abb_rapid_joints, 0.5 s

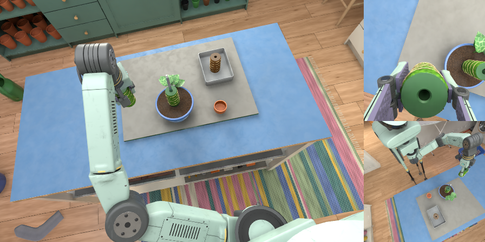R joints -66 115 66 76 76 105 154, 751 203 293, 24 3 -97, 13 -99 1, 46. Torso joints 612. Base. Camera 323 104 899, 39 -6 -92, -38 -92 -10
MoveAbsJ [-65.6,114.7,65.6,76.4,75.8,104.8,153.6], vmax, fine, tool0;
g_MoveTo 46.3;
Set_torso [611.7];
Set_base [0.0,0.0,0.0];

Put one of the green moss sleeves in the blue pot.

MoveAbsJ [-54.6,120.8,64.0,70.1,72.2,109.1,156.2], vmax, fine, tool0;
g_MoveTo 40.5;
Set_base [-0.1,0.0,0.0];
